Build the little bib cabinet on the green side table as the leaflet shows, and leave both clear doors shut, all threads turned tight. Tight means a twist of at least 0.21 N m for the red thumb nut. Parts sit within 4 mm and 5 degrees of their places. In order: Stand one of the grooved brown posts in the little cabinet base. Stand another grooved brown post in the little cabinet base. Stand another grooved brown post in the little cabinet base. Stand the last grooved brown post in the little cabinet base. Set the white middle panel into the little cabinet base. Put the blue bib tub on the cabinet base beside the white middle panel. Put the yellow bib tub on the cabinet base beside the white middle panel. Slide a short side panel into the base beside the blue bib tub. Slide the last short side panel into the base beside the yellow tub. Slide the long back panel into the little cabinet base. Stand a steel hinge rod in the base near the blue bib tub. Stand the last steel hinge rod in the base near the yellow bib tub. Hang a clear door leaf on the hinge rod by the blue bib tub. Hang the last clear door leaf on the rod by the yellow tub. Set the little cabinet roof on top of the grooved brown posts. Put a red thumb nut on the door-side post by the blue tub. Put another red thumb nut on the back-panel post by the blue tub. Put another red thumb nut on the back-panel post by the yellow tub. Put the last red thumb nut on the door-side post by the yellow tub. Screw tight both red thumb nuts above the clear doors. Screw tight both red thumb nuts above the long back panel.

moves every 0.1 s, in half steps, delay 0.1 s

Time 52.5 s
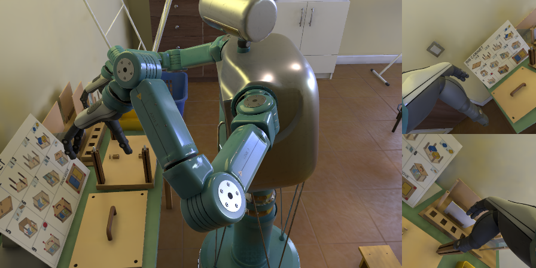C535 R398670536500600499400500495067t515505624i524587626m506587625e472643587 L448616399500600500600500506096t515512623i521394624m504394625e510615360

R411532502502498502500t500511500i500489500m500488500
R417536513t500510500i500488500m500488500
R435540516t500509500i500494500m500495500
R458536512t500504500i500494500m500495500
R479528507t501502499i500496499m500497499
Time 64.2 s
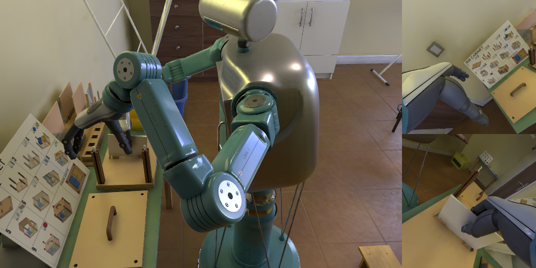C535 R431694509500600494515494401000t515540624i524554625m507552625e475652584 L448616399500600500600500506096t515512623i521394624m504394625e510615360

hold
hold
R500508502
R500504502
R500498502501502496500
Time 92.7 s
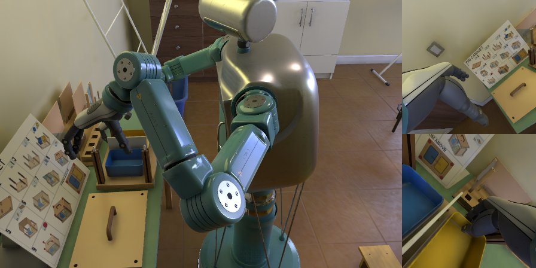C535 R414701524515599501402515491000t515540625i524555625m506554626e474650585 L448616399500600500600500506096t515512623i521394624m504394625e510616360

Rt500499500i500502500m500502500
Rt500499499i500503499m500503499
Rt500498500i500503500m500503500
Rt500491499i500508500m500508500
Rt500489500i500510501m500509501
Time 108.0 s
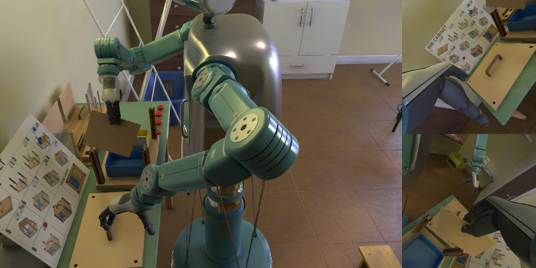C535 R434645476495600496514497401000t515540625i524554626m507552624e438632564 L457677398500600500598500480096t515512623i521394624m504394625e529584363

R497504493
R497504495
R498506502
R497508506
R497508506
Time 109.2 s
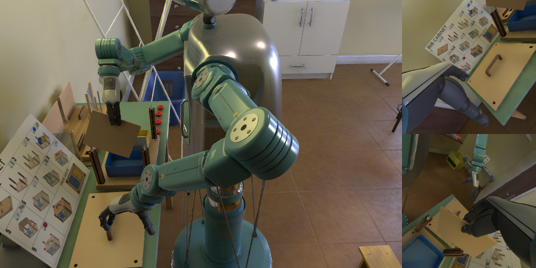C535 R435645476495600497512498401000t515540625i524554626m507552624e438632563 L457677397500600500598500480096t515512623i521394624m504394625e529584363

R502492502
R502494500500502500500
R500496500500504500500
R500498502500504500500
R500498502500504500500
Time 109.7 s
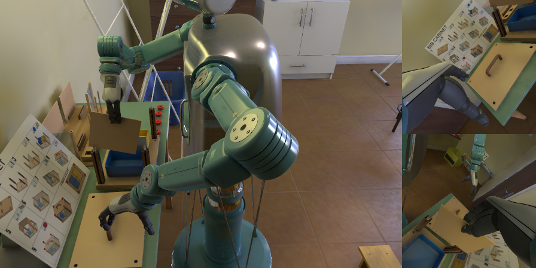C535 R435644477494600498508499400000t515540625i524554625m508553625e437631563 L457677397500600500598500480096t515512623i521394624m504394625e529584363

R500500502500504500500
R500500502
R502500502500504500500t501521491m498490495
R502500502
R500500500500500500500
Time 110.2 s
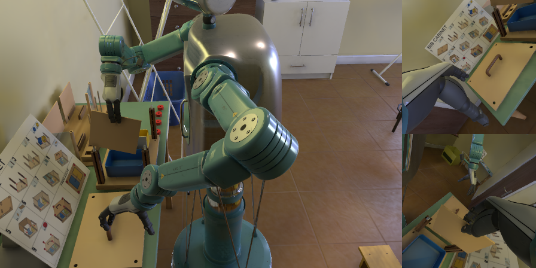C535 R435644477494600499505499400000t515540625i524554625m507553625e437632564 L457677397500600500598500480096t515512623i521394624m504394625e529584363

R498500498500496500500
R501498496500494500500
hold
R500500498500496500500
R498500498500496500500
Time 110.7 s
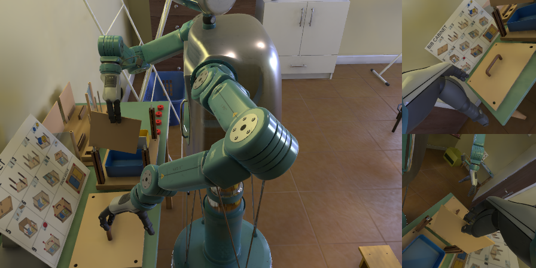C535 R435644477494600498508499400000t515540625i524554625m507553625e437631563 L457677397500600500598500480096t515512623i521394624m504394625e529584363

R498500498500496500500
R500500498500496500500
R500500498500496500500
R500498498
R500498498500496500500
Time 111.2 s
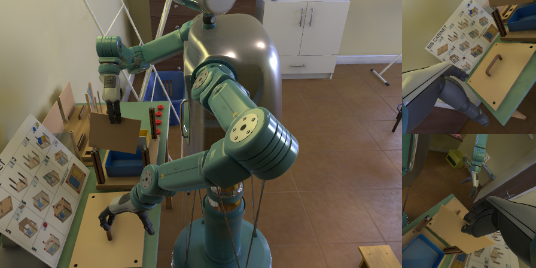C535 R435644476494600498512499401000t515540625i524554625m507553625e437631563 L457677397500600500598500480096t515512623i521394624m504394625e529584363

R500500498
R500500500500500500500
R500500502500504500500
R500504502500506500500
R502508502
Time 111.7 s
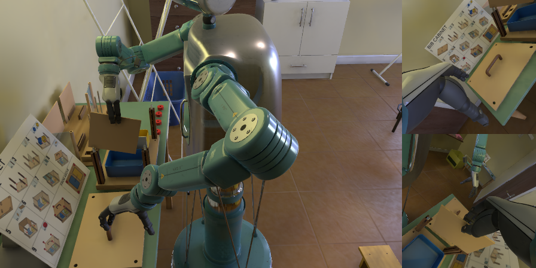C535 R435644476494600498511499401000t515540625i524554625m507553625e437631562 L457677397500600500598500480096t515512623i521394624m504394625e529584363

R502512502500502500500
R500512502
hold
R500502500
Rt502522492m498489495
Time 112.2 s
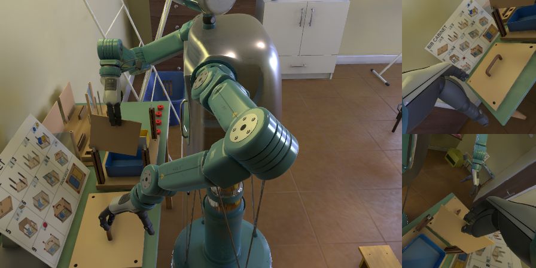C535 R435646477494600498510499400000t515540625i524554625m507553625e438633563 L457677397500600500598500480096t515512623i521394624m504394625e529584363

hold
hold
hold
R500488500
R500474500
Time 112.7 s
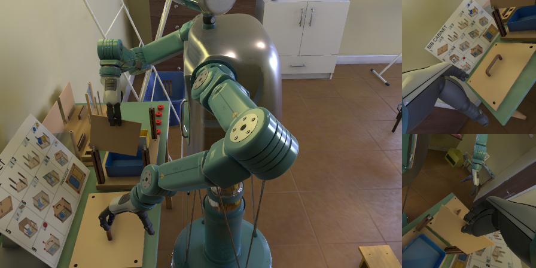C535 R435646477494600498510499400000t515540625i524554625m506553625e438633563 L457677397500600500598500480096t515512623i521394624m504394625e529584363

R500468500
R500468500
R500470500
R500472500
R500484500
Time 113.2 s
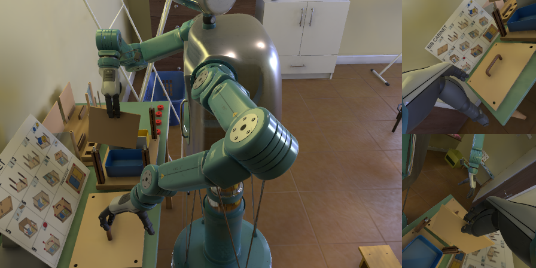C535 R435638477494600498510499400000t515540625i524554625m506553625e435628562 L457677397500600500598500480096t515512623i521394624m504394625e529584363

R500494500
hold
hold
hold
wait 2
R505500497498502498500
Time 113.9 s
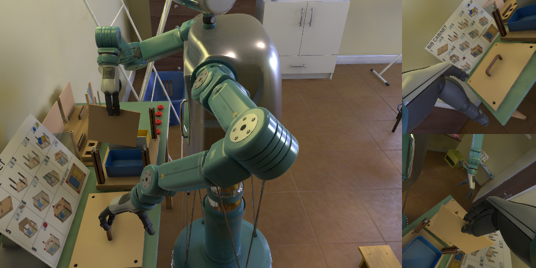C535 R435637477494600498510499400000t515540625i524554625m506553625e435627561 L457677397500600500598500480096t515512623i521394624m504394625e529584363

R511502496497504493500
R513502494495504491500
R511502494495504491500
R507500495
hold
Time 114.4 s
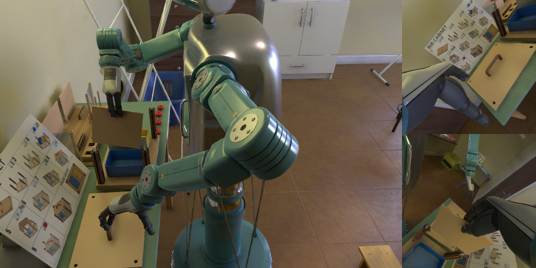C535 R438637475500600495507495400000t515540625i524554625m506553625e436629561 L457677397500600500598500480096t515512623i521394624m504394625e529584363

hold
hold
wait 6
Rt502522491i497490495m499489494
hold
hold
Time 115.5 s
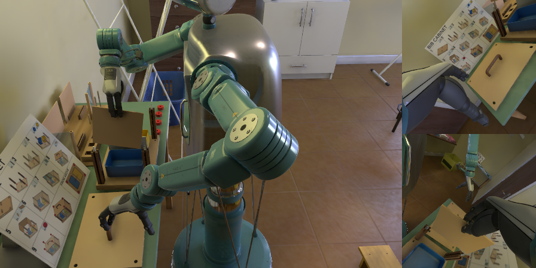C535 R438637475500600495507495400000t514540625i523554625m505553625e436629561 L457677397500600500598500480096t515512623i521394624m504394625e529584363

R502502502500496500500
R502506502500492500500
R500510500
R500514500
R500514500
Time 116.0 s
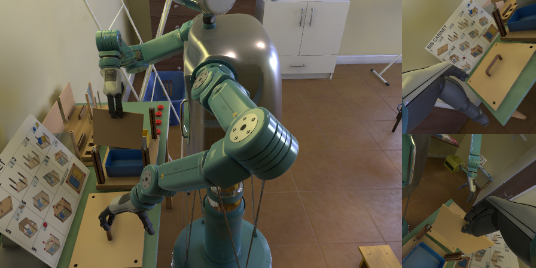C535 R438639475500600495510495401000t514540625i523554625m505553625e436630561 L457677397500600500598500480096t515512623i521394624m504394625e529584363

R502510498
R504506499
R506504499501500496500
R501504504501500494500
R493504507499500492500
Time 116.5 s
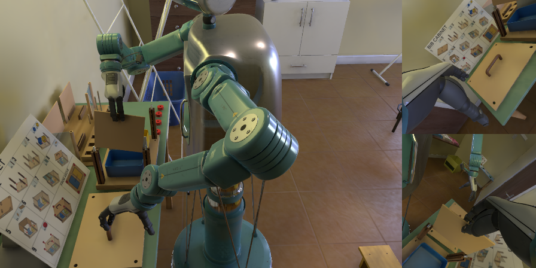C535 R439641475502600496510496401000t514540625i523554625m505553625e437632562 L457677397500600500598500480096t515512623i521394624m504394625e529584363

R489504508499500492500
R491504507501500492500
R497504506
R501502504500500498500
R506502503500500498500
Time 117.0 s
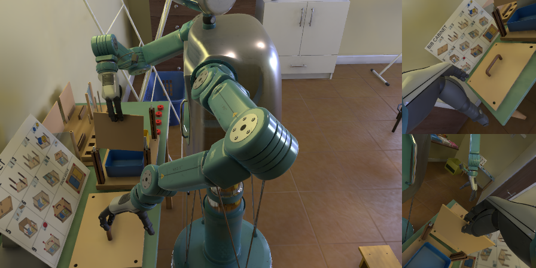C535 R437642477507600496510495401000t514540625i523554625m505553625e437632563 L457677397500600500598500480096t515512623i521394624m504394625e529584363

R508504501
R502508500501500494500
R492510499500500490500t501521491m501488493
R486510500500500490500
R486508500499500492500m499489494
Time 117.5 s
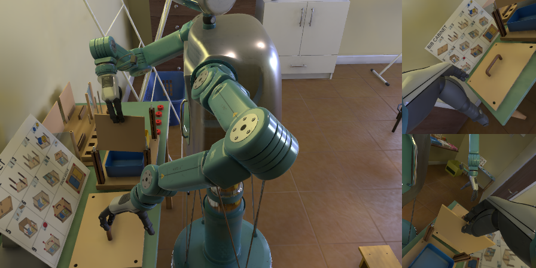C535 R437644477513599496510495401000t514540625i523554625m508553625e438634563 L457677397500600500598500480096t515512623i521394624m504394625e529584363

R484506500501500494500m497491495
R482504499501500494500
R486502496
R495500493
R501500492
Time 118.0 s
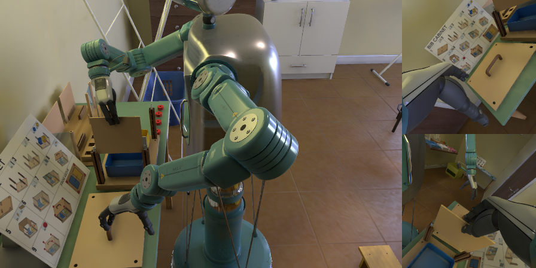C535 R434646477518598496509495401000t514540625i523553625m507553625e438634562 L457677397500600500598500480096t515512623i521394624m504394625e529584363

R501500492
R501500494
R501500496
R500502500
R499504506
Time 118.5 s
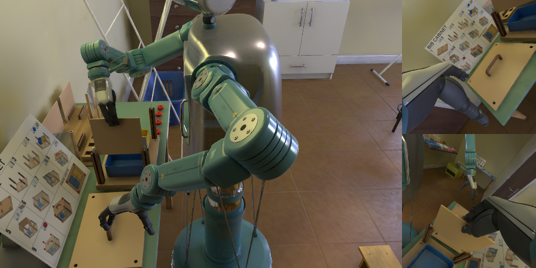C535 R434646475518598496509495401000t514540625i523553625m507553625e438634561 L457677397500600500598500480096t515512623i521394624m504394625e529584363

hold
hold
Rt502521491m498489494
hold
Ri498491496
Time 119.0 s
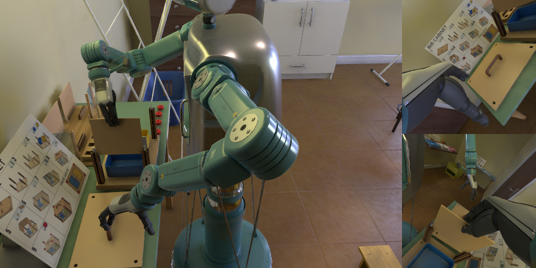C535 R434646476518598496509495401000t514540625i523553625m507553625e438634562 L457677397500600500598500480096t515512623i521394624m504394625e529584363

hold
hold
R500506500t501520492i499492497
R500516500502500500500t501518494i499493498m499491496
R498530500504500499500t501516495i499494498m499492496
R498542498t501515495i499495498
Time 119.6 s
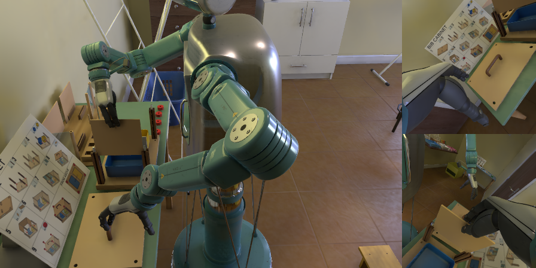C535 R434649476518598497509496401000t514539625i524554625m507553625e439635562 L457677397500600500598500480096t515512623i521394624m504394625e529584363

R500552498t501514495
R500558500502502500500t500513495m499493496
R500560500
R500560500t500513496i499496499
R500560502m500493497
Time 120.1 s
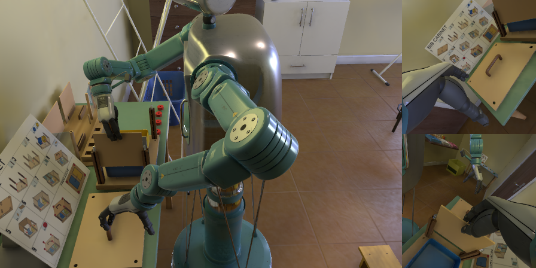C535 R434663476518598499509497400000t514539625i524554625m506553625e443642563 L457677397500600500598500480096t515512623i521394624m504394625e529584363

R500560502t501512496
R500552500
R500540500m499493497
R500524500t500512496m499494497
R500514500t500509497i499497498m500495497
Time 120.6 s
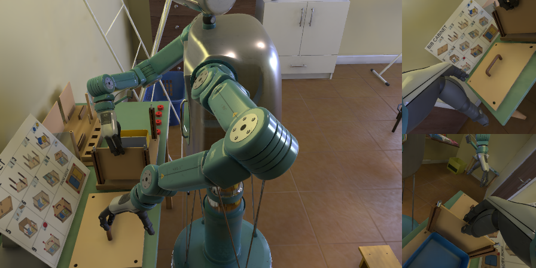C535 R434676476518598499509497400000t514539625i524554625m506553625e447646564 L457677397500600500598500480096t515512623i521394624m504394625e529584363

Rt500503499i500499499m500498499
R500502500t500499500i500501500m500501500
Rt500499500i500502501
Rt500499500m500502500
Rt500498500i500503500m500503500
Rt500494500i500505500m500506500
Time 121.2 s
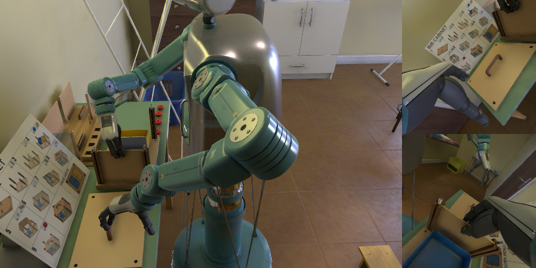C535 R434678476518598499508497400004t514537625i524556626m506555625e447647564 L457677397500600500598500480096t515512623i521394624m504394625e529584363

Rt500490499i500511500m500511500
Rt501492499i500509500
hold
hold
hold
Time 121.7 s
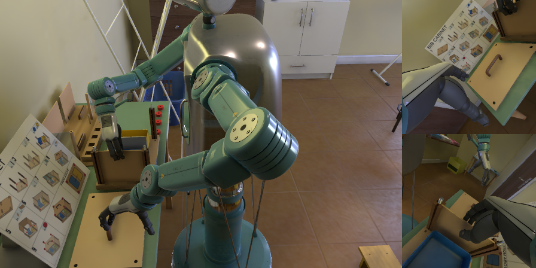C535 R434678476518598499508497400023t515528624i524566625m507566625e447647564 L457677397500600500598500480096t515512623i521394624m504394625e529584363

hold
hold
R500488500
R500474500
R495456505500502500500
R490448515500506502500t500499500i500501500m500501500
